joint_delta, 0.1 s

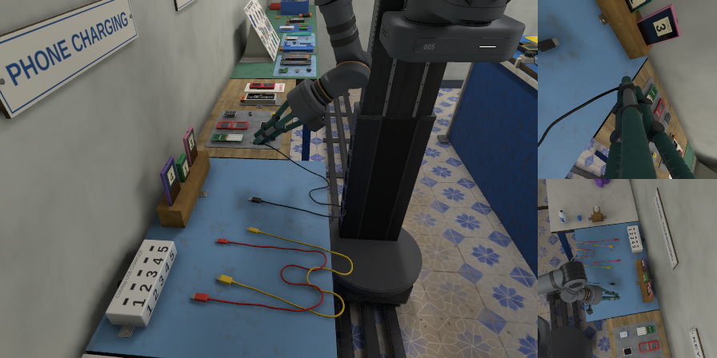R joints -10 93 71 129 31 -82 -77, 228 -430 130, -4 -75 -66, 21 -65 73, 12. Torso joints 919. Base. Camera 996 -315 588, -79 -10 -61, -10 99 -3

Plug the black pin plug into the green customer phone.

R529479441499430593646488
